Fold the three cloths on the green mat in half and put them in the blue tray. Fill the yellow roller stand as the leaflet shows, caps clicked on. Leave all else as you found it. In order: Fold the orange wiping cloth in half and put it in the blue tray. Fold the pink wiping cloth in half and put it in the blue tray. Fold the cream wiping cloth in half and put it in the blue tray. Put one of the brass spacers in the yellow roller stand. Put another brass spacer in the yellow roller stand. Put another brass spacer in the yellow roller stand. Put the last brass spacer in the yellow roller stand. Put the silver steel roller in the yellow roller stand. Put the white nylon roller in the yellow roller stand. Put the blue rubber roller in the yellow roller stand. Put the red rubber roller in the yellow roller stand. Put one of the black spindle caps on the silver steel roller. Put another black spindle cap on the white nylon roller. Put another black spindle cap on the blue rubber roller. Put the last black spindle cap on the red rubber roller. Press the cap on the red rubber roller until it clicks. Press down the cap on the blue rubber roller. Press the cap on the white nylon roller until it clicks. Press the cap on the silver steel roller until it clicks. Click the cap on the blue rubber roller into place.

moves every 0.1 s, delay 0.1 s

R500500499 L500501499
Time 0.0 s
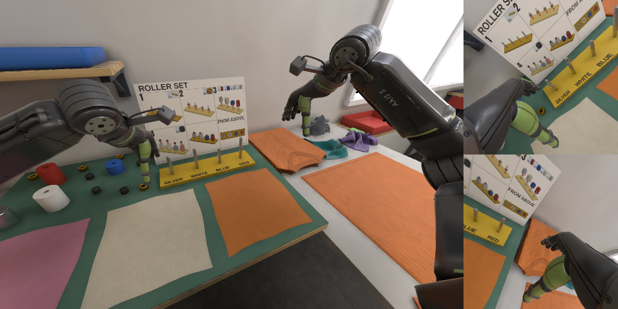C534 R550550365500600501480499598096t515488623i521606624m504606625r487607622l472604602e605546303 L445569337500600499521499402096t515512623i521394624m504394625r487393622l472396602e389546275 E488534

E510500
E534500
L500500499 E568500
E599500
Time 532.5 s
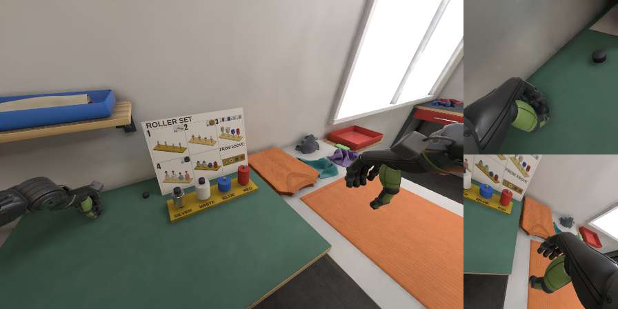C531 R576565316500600500492500600049t514515624i521579625m504579625r487580622l472581610e632556253 L379619345500600499537499407015t516469624i522439626m504438626r487445622l472444609e368556250 E500532

L511480496501502500500
L519479494500504500500
L530479493500505500500
L540481493500506500500
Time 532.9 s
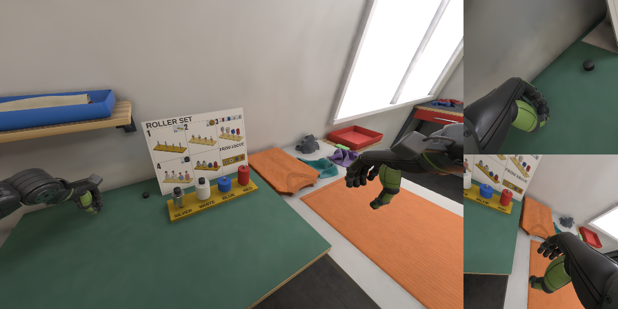C531 R576565316500600500492500600049t514515624i521579625m504579625r487580622l472581610e632556254 L388610343500600500532500405015t516469624i522439625m504438626r487445622l472444609e368555249 E500532

L548483494500507500500
L551484496499508500500
L550484501499508500500e507486522
L547484506500508500500e510482526
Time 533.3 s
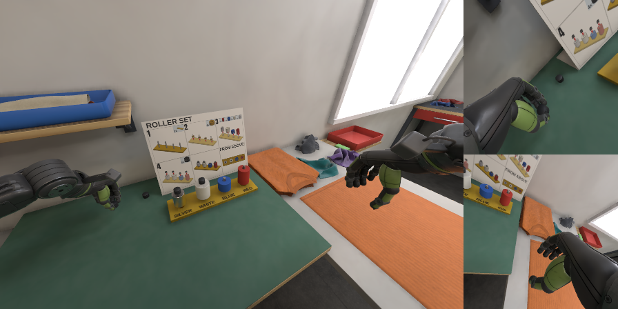C531 R576565316500600500492500600049t514515624i521579625m504579625r487580622l472581610e632556254 L409602342500600499521499402015t516469624i522439625m504438626r487445622l472444609e370551255 E500532

L546484509500508500500
L547485510500508499500t502480493
L548486511500507499500
L548486512500507499500
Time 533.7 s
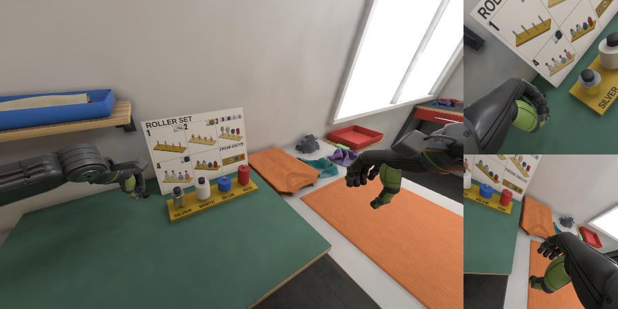C531 R576565316500600500493500600049t514515624i521579625m504579625r487580622l472581610e632556254 L430594346500600500510500400015t516469624i522439625m504438626r487445622l472444609e377544269 E500532

L549488512500508500500
L548490513500508500500e526484532
L548492515500508500500e529486532
L547495517500508500500e530489530
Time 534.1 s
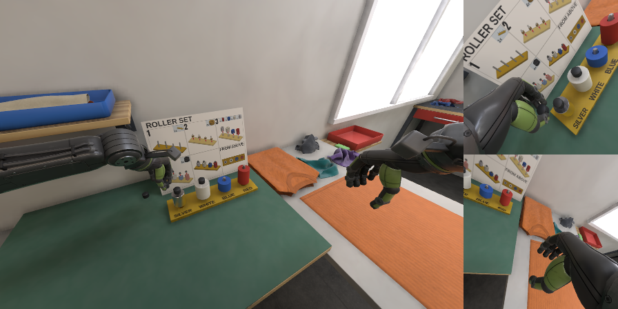C531 R576565316500600500492500600049t514515624i521579625m504579625r487580622l472581610e632556254 L451590352500600499498499400015t516469624i522439626m504438626r487445622l472444609e388537283 E500532

L547497519500509499500e532493529
L546496521501509499500e534494527
L544498521501508500500
L542500520501508500500
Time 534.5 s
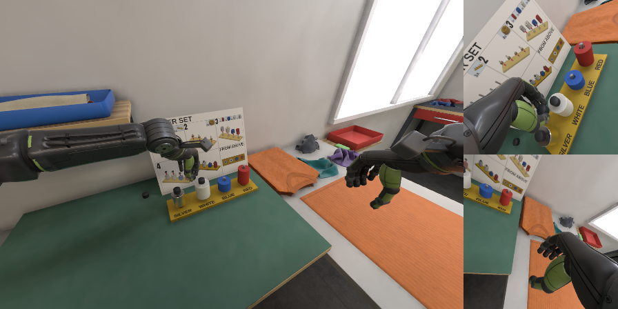C531 R576565316500600500493500600049t514515624i521579625m504579625r487580622l472581610e631556254 L471588361500600499485499401015t516469624i522439626m504438626r487445622l472444609e404534295 E500532

L542504520500508499500
L541506519500508499500
L535509516501507500500
L525511511501505500500e523504510
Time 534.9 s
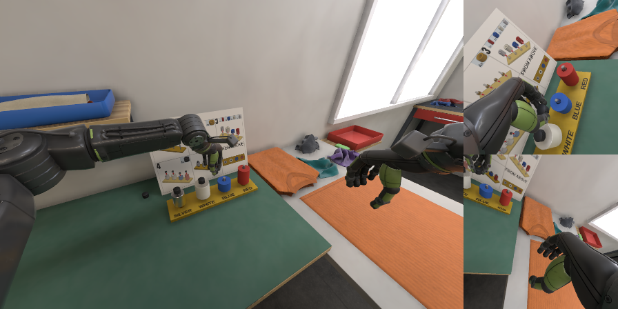C531 R576565316500600500493500600049t514515624i521579625m504579625r487580622l472581610e631556253 L489590370500600499473499404015t516469624i522439626m504438626r487445622l472444609e418538304 E500532

L514514507501504500500t503481494m500509496
L507515504
L502514501
L500510500
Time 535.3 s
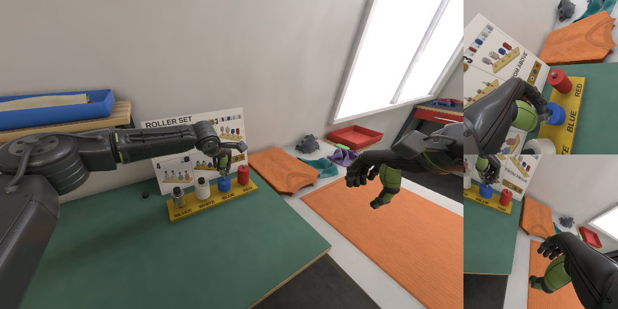C531 R576565316500600500492500600049t514515624i521579625m504579625r487580622l472581610e631556253 L494596372500600499469499405015t517469624i522439625m503439625r487445622l472444609e423540306 E500532

L499506499
Lt500487496i498510497m501506497
hold
Lt500486496
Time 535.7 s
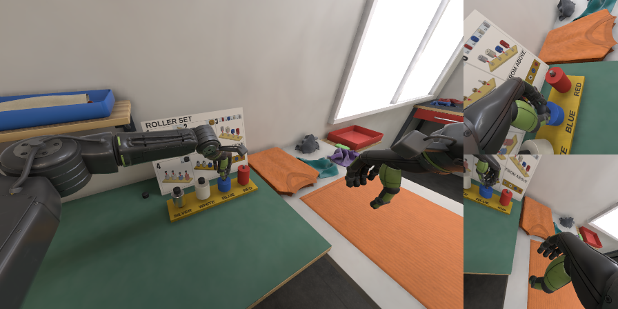C531 R576565316500600500492500600049t514515624i521579625m504579625r487580622l472581610e631556253 L494598372500600499470499405015t517470624i521439626m504439625r487445622l472444609e423541307 E500532

Li499509497m501506498
hold
L499500499
Lt500484495i500510496
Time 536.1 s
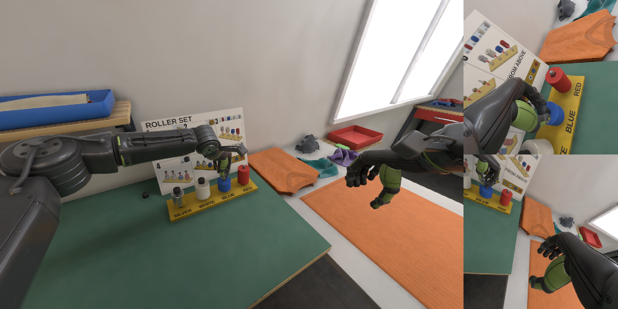C531 R576565316500600500492500600049t514515624i521579625m504579625r487580622l472581610e631556253 L494598372500600500470500405016t517470624i520439626m504439625r487445622l472444609e423541306 E500532

L499500499
L499500499500501500500t500483495
hold
Lt500482495i499510497
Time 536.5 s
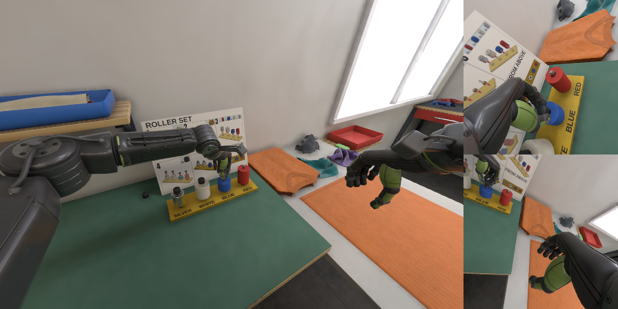C531 R576565316500600500492500600049t514515624i521579625m504579625r487580622l472581610e631556253 L493598372500600499469499405016t516470624i521440625m504439625r487445622l472444609e423541306 E500532

Lt500482494i499511497m500507497
L499501500
L498501501t500482494i500512496
L498502501t500481494
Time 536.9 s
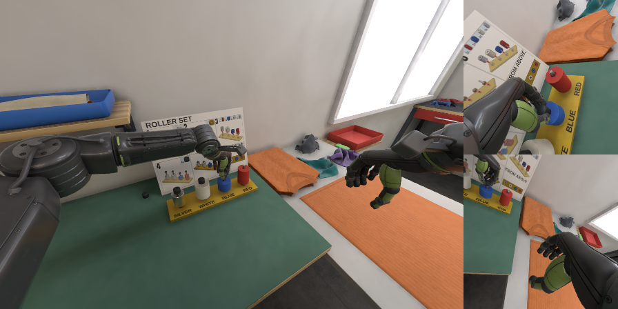C531 R576565316500600500492500600049t514515624i521579625m504579625r487580622l472581610e631556253 L493598372500600499469499405015t516469624i521439626m504439626r487445622l472444609e423541306 E500532

L499502500
L499503500m501508497
L499504500t501480493i499512495m501508496
L499505499
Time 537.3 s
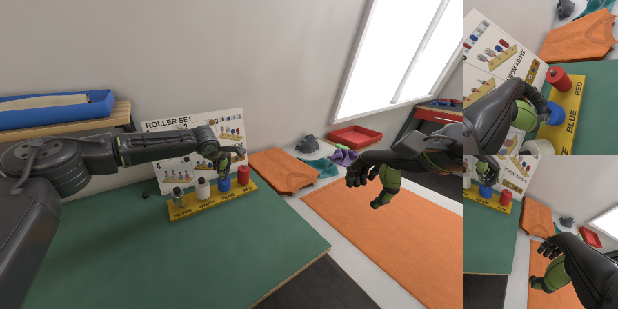C531 R576565316500600500492500600049t514515624i521579625m504579625r487580622l472581610e631556253 L493599373500600499469499405015t515469624i522440625m504439626r487445622l472444609e423542307 E500532

L499505499
L499506499
L499507499
L499505499
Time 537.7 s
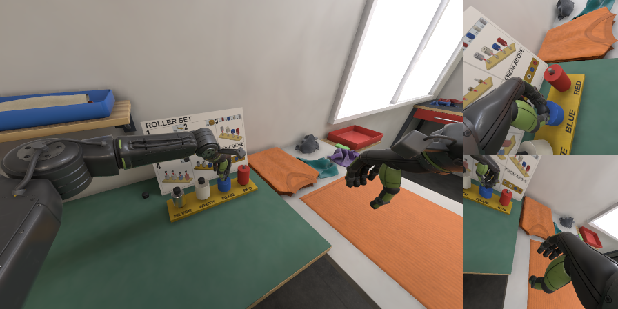C531 R576565316500600500492500600049t514515624i521579625m504579625r487580622l472581610e631556253 L493601373500600499469499405015t516469624i522440625m505439625r487445622l472444609e423543307 E500532

L499503500
hold
hold
Lt501485496i499509498m500506498
Lt500495499i500503499m500502499
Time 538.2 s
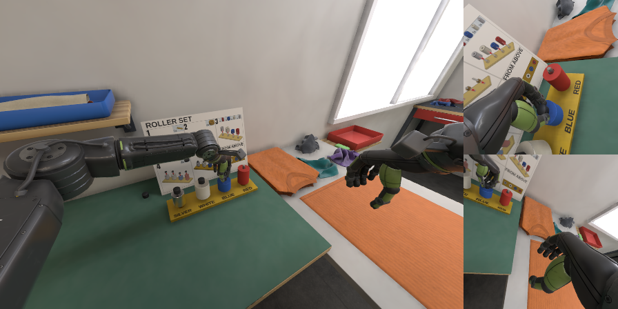C531 R576565316500600500492500600049t514515624i521579625m504579625r487580622l472581610e631556254 L493601373500600499469499405015t516470624i522440625m504439625r487445622l472444609e423543307 E500532

Lt500501500i500499500m500499500r500499500l500499500
Lt500503500i500497500m500497500r500496500l500496500
Lt500504500i500495500m500495500r500494500l500494500
Lt499507500i500491500m500491500r500486500l500486500
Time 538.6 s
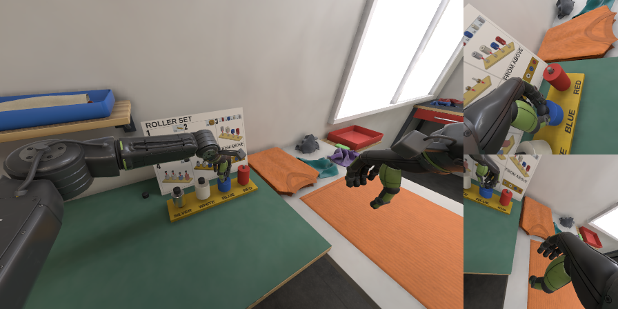C531 R576565316500600500492500600049t514515624i521579625m504579625r487580622l472581610e631556253 L493602373500600499469499405022t516473624i522436625m504436625r487442622l472440609e423543307 E500532

L499500499t499505500m500493500r500487500
Lt500502500i499496500l500491500
hold
L500500499
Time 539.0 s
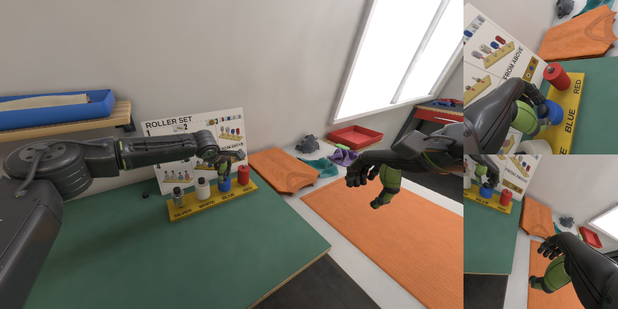C531 R576565316500600500492500600049t514515624i521579625m504579625r487580622l472581610e631556253 L493602373500600499469499405033t515477624i521429625m504429625r487429622l472427609e423543307 E500532

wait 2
L499496499t500501500i500499500r500499500l501499500
L499490499t500502500i500498500m500499500r500498500l501498500
L499484499l500498500
L498481498t500502500i500498500m500498500l500498500
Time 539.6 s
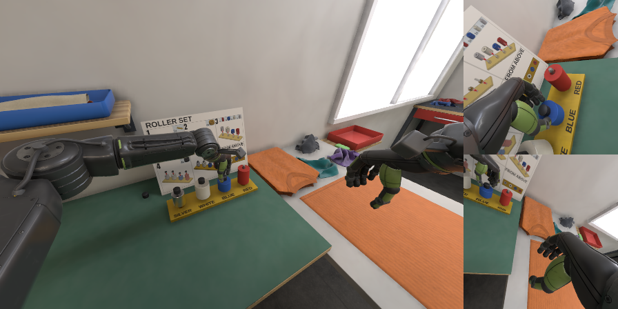C531 R576565316500600500492500600049t514515624i521579625m504579625r487580622l472581610e631556253 L493599373500600500469499405035t515478624i521428625m504428625r487427622l473426609e422542307 E500532

L495481497i500499500
L490482495500499500500e492488494
L480486488500497500500e482487490
L469490482500494500500e471490485
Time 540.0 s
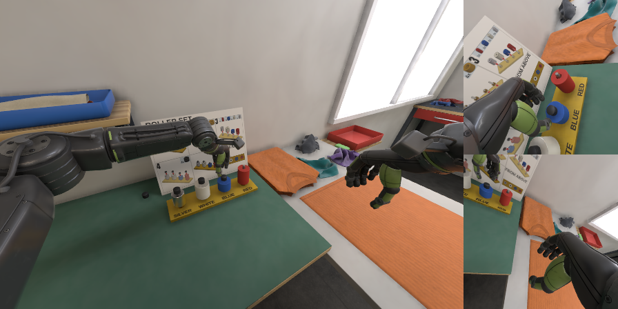C531 R576565316500600500492500600049t514515624i521579625m504579625r487580622l472581610e631556253 L490590371500600500470500405038t515480624i521427625m504427625r487427622l473424609e418537304 E500532

L460494479500492500500e465494481
L455497478500491500500e462497478
L454500478499491500500e463498476
L454503479499491500500e465501475
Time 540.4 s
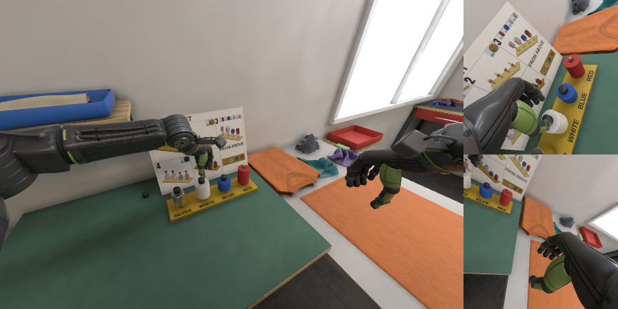C531 R576565316500600500492500600049t514515624i521579625m504579625r487580622l472581610e631556253 L472588362500600500482500402038t515480624i521427625m504426625r487427622l473424609e402535294 E500532

L454506480500492500500e466505474
L454507481500492500500e468508473
L454509483499492500500e470510472
L455511486499492500500e474511473
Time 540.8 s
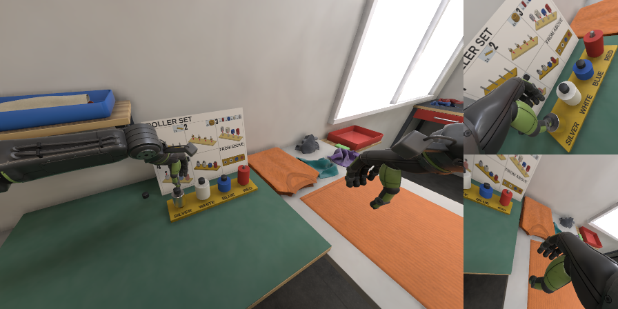C531 R576565316500600500492500600049t514515624i521579625m504579625r487580622l472581610e632556253 L452590354500600500495500400038t515480624i521427625m504426625r487427622l473424609e387538282 E500532

L454516491500492500500e477512474
L453522496500493501500
L455525502500493501500
L459526507500493500500
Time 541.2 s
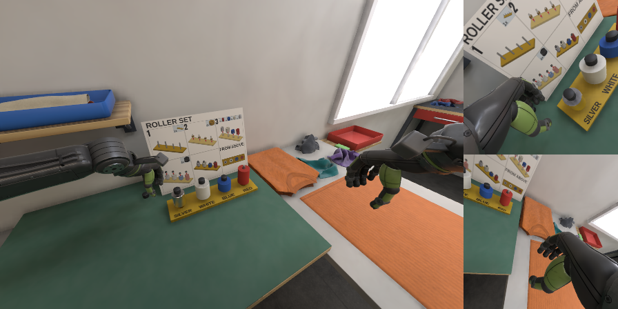C531 R576565316500600500492500600049t514515624i521579625m504579625r487580622l472581610e632556254 L432598351500600500506500400038t515480624i521427625m504426625r487427622l473424609e378545272 E500532

L467525514500495500500
L475522520500496500500
L479519525500497500500
L483517527500498501500e509501515
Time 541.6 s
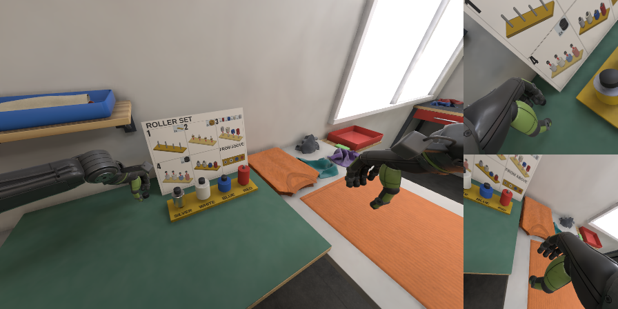C531 R576565316500600500492500600049t514515624i521579625m504579625r487580622l472581610e632556253 L418608358501600499514499401038t515480624i521427625m504426625r487427622l473424609e378549273 E500532

L489514523
L494509516
L497506509
L498504504
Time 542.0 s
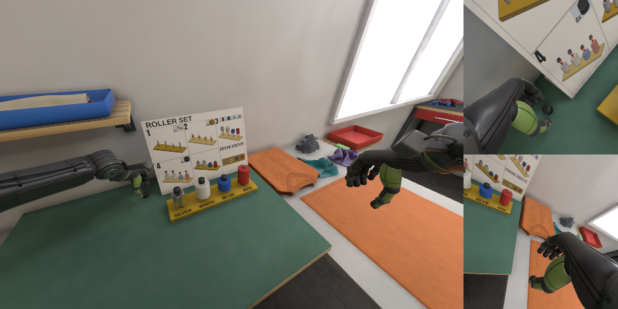C531 R576565316500600500493500600049t514515624i521579625m504579625r487580622l472581610e632556254 L414613367500600499515499401038t515480624i521427625m504426625r487427622l473424609e381549278 E500532

hold
L500500500
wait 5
L501501499
hold
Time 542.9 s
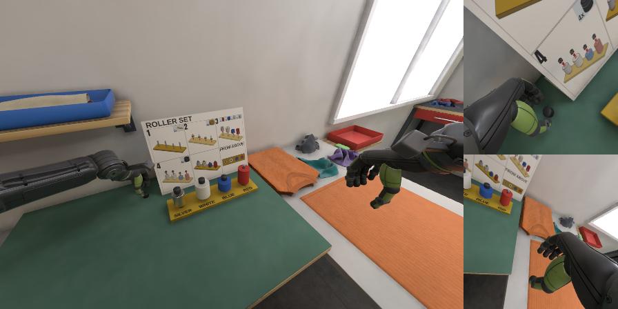C531 R576565316500600500492500600049t514515624i521579625m504579625r487580622l472581610e632556254 L413614368500600499515500401038t515480624i521427625m504426625r487427622l473424609e381549278 E500532

hold
hold
L500506500
L500512500
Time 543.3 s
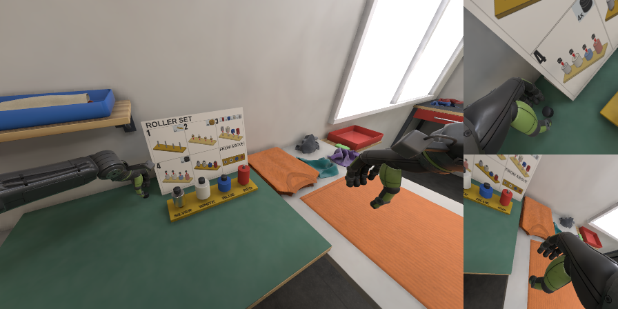C531 R576565316500600500492500600049t514515624i521579625m504579625r487580622l472581610e632556254 L414615368500600500515500401038t515480624i521427625m504426625r487427622l473424609e381550278 E500532

L500515500
L500513499
L500507499
L500503499
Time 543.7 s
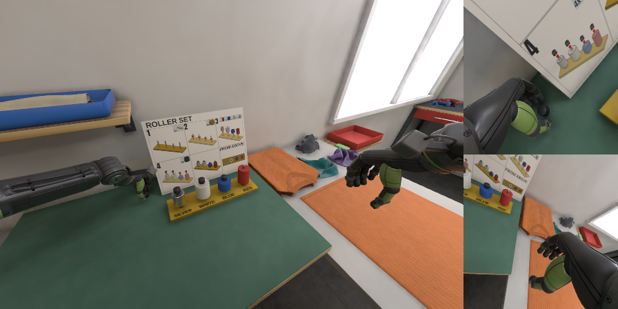C531 R576565316500600500492500600049t514515624i521579625m504579625r487580622l472581610e632556254 L414619368500600499515499401038t515480624i521427625m504426625r487427622l473424609e382552279 E500532

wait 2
Lt500495500i500505500m500505500r500505500l500504500
hold
Lt500495500i500505500m500505500r500505500l500504500
Lt500496500i500505500m500505500r500505500l500504500
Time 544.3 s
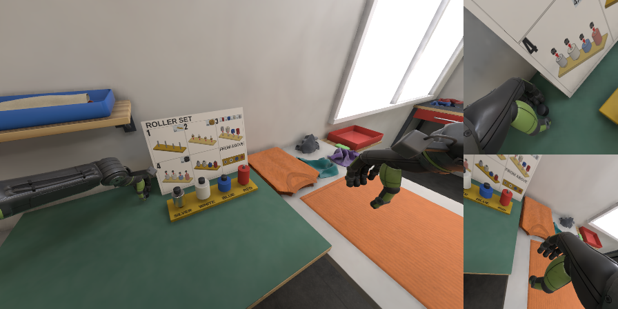C531 R576565316500600500492500600049t514515624i521579625m504579625r487580622l472581610e632556254 L414620368500600499515499401030t515476624i521431625m504431625r487431622l473428609e382552279 E500532

Lt500496500i500505500m500505500r500505500l500505500
Lt500496500i500505500m500505500r500505500l500505500
Lt500496500i500506500m500505500r500505500l500505500
Lt500498500i500506500m500505500r500505500l500506500
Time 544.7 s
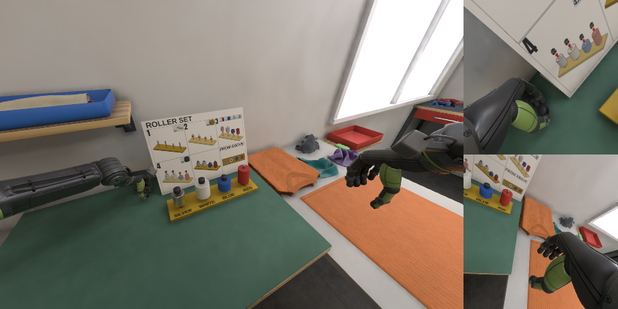C531 R576565316500600500492500600049t514515624i521579625m504579625r487580622l472581610e632556254 L414619368500600499515500401020t515471625i521437626m504436625r487437622l472433609e382552279 E500532

Lt500499500i500502500m500501500r500506500l500507500
Lt500490497i500503498m500501498
Lt501482494i500507497m500503498
Lt502477492i499511496m500506497
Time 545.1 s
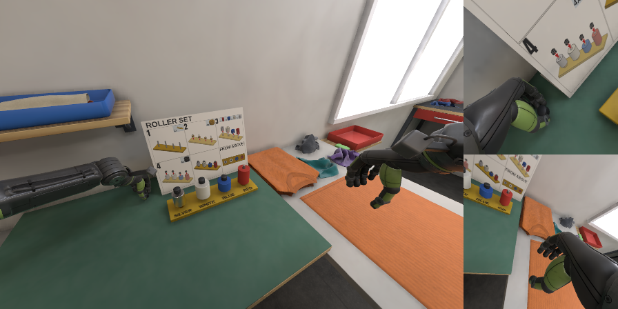C531 R576565316500600500492500600049t514515624i521579625m504579625r487580622l472581610e632556254 L414619368500600499515500401017t515470624i521439625m504437625r487444622l472441610e382552279 E500532

Lt502480493
Li499512496m500508497
Lt502482494i500513496
hold
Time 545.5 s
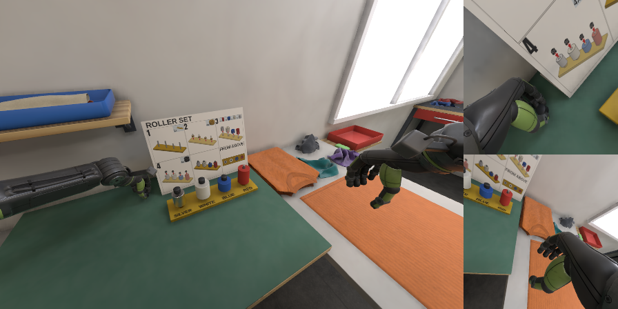C531 R576565316500600500492500600049t514515624i521579625m504579625r487580622l472581610e632556254 L414620368500600499515500401015t515468624i521438625m503437625r487444622l472441609e382552279 E500532

hold
L501494498
L502487496t500488496i499509497m501505498
L504482490
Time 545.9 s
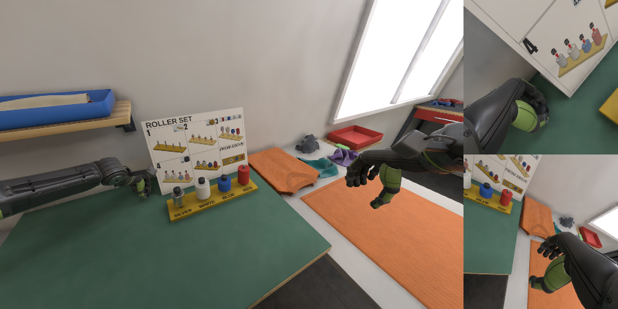C531 R576565316500600500492500600049t514515624i521579625m504579625r487580622l472581610e632556254 L414618367500600500515500401015t516468624i522439626m503437625r487444622l472441609e381551278 E500532

L507479483
L513477475500502500500i499508497e492489485
L520477470500503499500
L523479473500504499500t502486496m500506498
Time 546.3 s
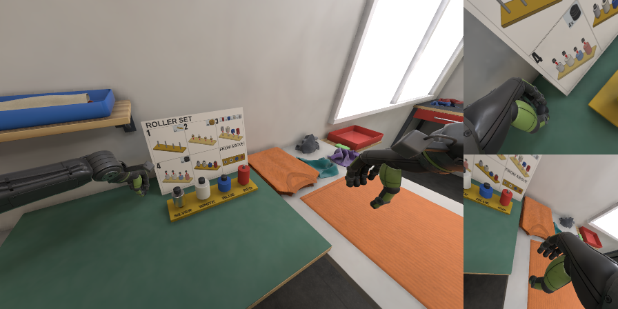C531 R576565316500600500492500600049t514515624i521579625m504579625r487580622l472581610e632556254 L419608359500600500513500401016t515469624i522439625m504437625r487444622l472441609e378547272 E500532

L525479479499505500500t502484496i499510497
L531477486499505500500t502483495m501507498
L538476492500506500500t501486496i499509497m501506498
L543478497499507500500t501488497e515484519
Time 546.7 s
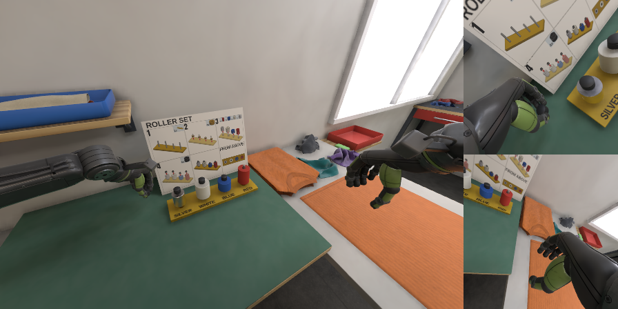C531 R576565316500600500492500600049t514515624i521579625m504579625r487580622l472581610e632556254 L431598351500600500506500400015t515468624i521439626m504437626r487444622l472441609e379544273 E500532

L544480502499507500500i499509497e520482523
L545485507500507500500t501487496e524484526
L543490511500507500500e525488526
L543492514500507499500e528491527
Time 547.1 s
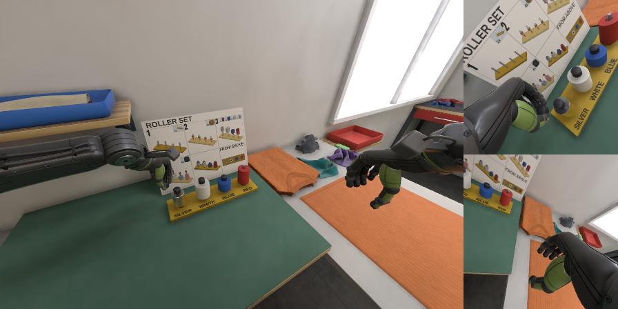C531 R576565316500600500492500600049t514515624i521579625m504579625r487580622l472581610e632556254 L450590353500600499496499400016t515469624i521440625m504437625r487444622l472441609e389537284 E500532

L544495517500508500500e531493527
L545496519500509500500e534495527
L545497521501509500500e535497525
L543498520501508499500t502486495e535499523
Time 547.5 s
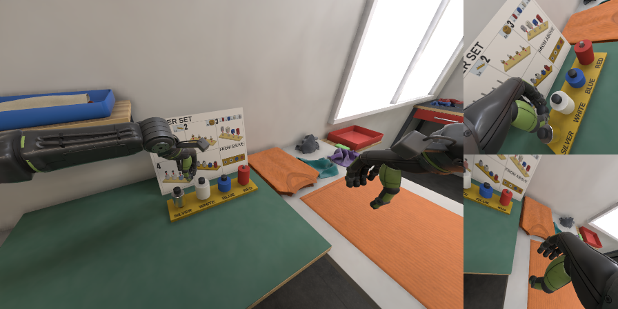C531 R576565316500600500493500600049t514515624i521579625m504579625r487580622l472581610e631556253 L470587360500600499483499401016t515469624i521439625m504437625r487444622l472441609e404534296 E500532

L544499520501508499500t502484495i499510497m501507497
L544500521501509500500t502482494i499511496
L545501522500510500500t502481494
L545500522500510500500
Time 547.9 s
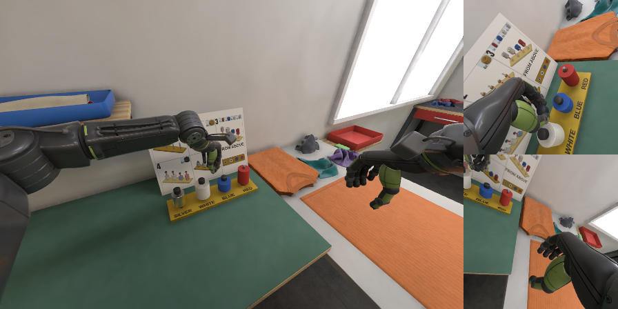C531 R576565316500600500492500600049t514515624i521579625m504579625r487580622l472581610e631556253 L490587370500600499470499405015t516469624i521440625m504437625r487444622l472441609e422537305 E500532

L542500521501509500500m500508497
L535501518501508499500e539507509
L528502515501506499500
L520505511501504500500
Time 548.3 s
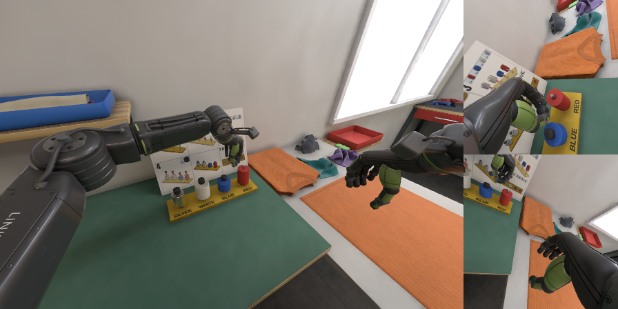C531 R576565316500600500493500600049t514515624i521579625m504579625r487580622l472581610e631556253 L507587379500600499457499410015t516468624i521440625m504437625r487444622l472441609e439540309 E500532

L515507507501504500500t501485495i499510496m501507497
L509507504t501488496i499508497m501506497
L504506502
L500503501m501506498
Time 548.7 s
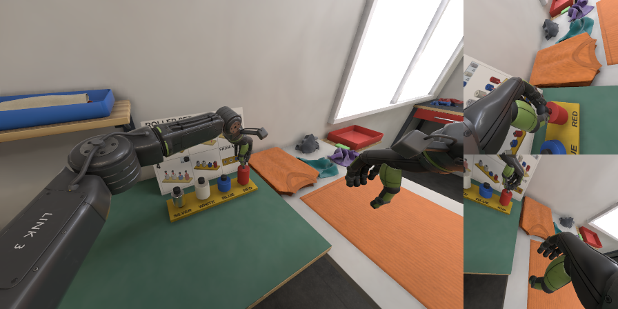C531 R576565316500600500492500600049t514515624i521579625m504579625r487580622l472581610e631556254 L513590382500600499453499412016t515469624i521440625m504438625r487444622l472441609e446543310 E500532

Lm500505498
hold
hold
hold
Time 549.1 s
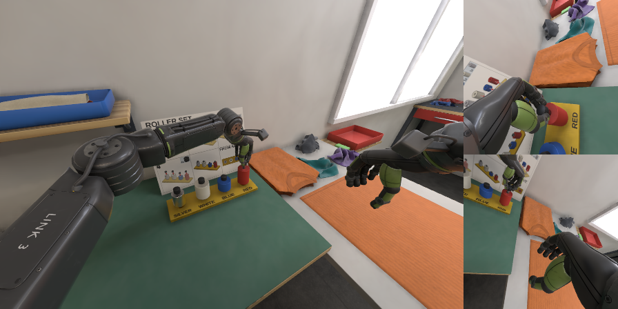C531 R576565316500600500492500600049t514515624i521579625m504579625r487580622l472581610e631556254 L514590383500600499453499412016t515469624i521440625m504438625r487444622l472441609e446543310 E500532

hold
L498500499
hold
hold
hold
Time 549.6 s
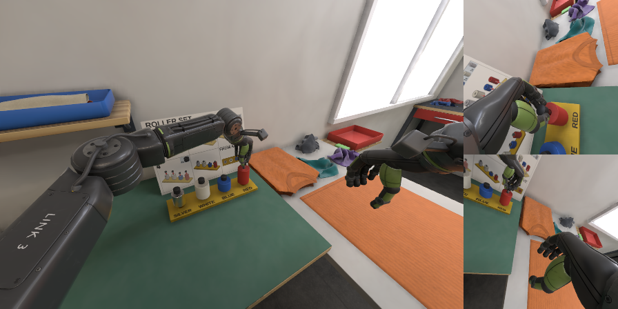C531 R576565316500600500492500600049t514515624i521579625m504579625r487580622l472581610e631556254 L513590383500600499453499412016t515469624i521440625m504438625r487444622l472441609e445543310 E500532

hold
L500501498
L500502498
L500503498
L499503499
L499504499
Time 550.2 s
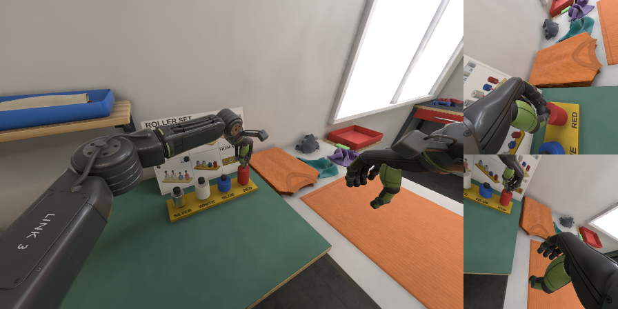C531 R576565316500600500492500600049t514515624i521579625m504579625r487580622l472581610e631556254 L514591382500600499453499412016t515469624i521440625m504438625r487444622l472441609e445543310 E500532

L499504499
L499504499
L499506499
L499507499t500486496i499509497m501506498
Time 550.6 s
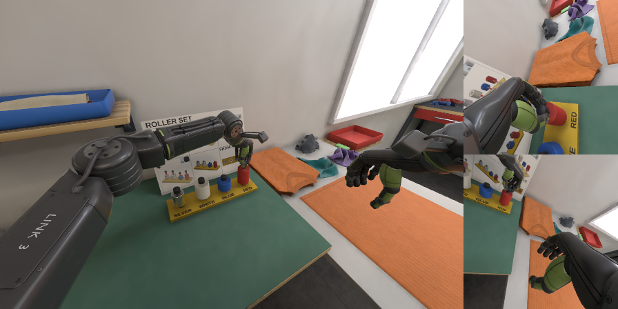C531 R576565316500600500492500600049t514515624i521579625m504579625r487580622l472581610e631556254 L514592382500600499453500412016t515469624i521439625m504437625r487444622l472441609e445544311 E500532

L499505499
hold
L499502499t501485496
Lt502483495i500510497m501507498
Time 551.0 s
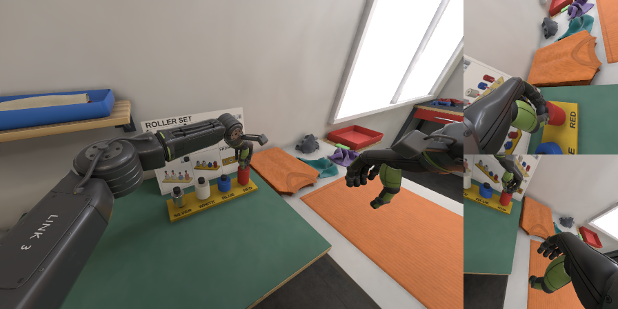C531 R576565316500600500492500600049t514515624i521579625m504579625r487580622l472581610e631556254 L514594382500600500453500412016t515469624i521440625m504437625r487444622l472441609e445545311 E500532

Lt502481494i500511496m501508497
hold
Lt501486496i499508498m500506498
Lt500495499i499502500m500502500
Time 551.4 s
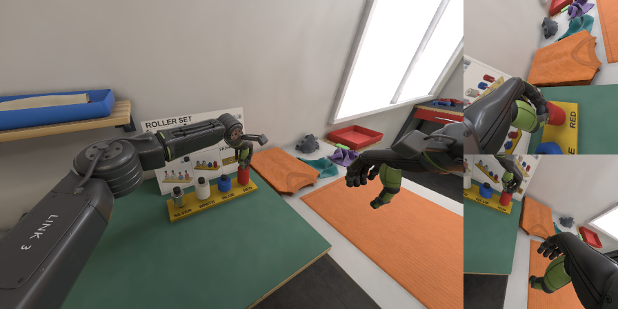C531 R576565316500600500492500600049t514515624i521579625m504579625r487580622l472581610e631556254 L514594382500600500453500412016t515469624i521440625m504437625r487444622l472441609e445545311 E500532

Lt500501500i500499500m500499500r500499500l500499500
Lt500503500i500497500m500497500r500496500l500496500
Lt500505500i500495500m500495500r500494500l500494500
Lt500508500i500490500m500492500r500486500l499488500
Lt500505500i500493500m500495500r500490500l500489500
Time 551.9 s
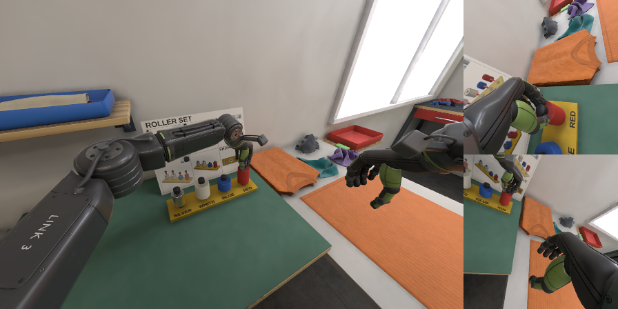C531 R576565316500600500492500600049t514515624i521579625m504579625r487580622l472581610e631556253 L514594382500600499453499412028t515475624i521433625m504431625r487436622l472434610e445545311 E500532

Lr500492500
hold
hold
hold
hold
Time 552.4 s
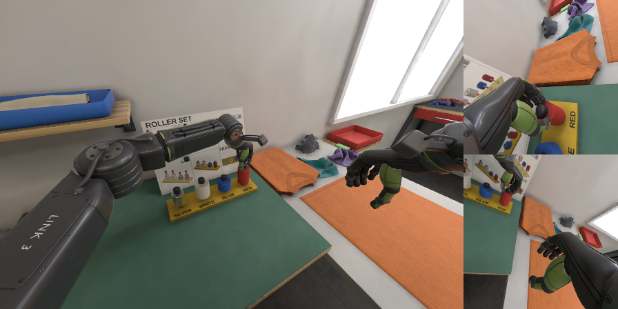C531 R576565316500600500492500600049t514515624i521579625m504579625r487580622l472581610e631556254 L514594382500600499453499412033t515478624i521429625m504429625r487428622l472427610e445545311 E500532

L499496499
L499491499
L499488499
L499488499
